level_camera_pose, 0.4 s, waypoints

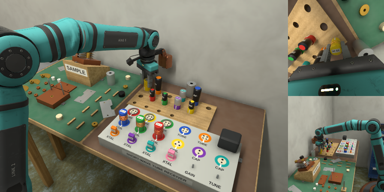R 9 545 846, 0 100 0, -57 0 82, 31. Camera 598, -1 59 81, 100 1 0
R502636462500600500443500582031

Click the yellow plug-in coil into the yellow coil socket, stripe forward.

R504617454500600501436500577000
